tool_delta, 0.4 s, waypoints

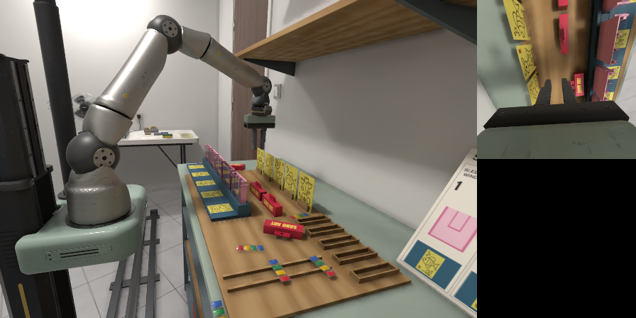R 82 190 919, 0 100 0, -95 0 -31, 21. Base. Camera 364, 1 26 97, 100 -3 0

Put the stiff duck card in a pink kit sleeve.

R443457517500500501500
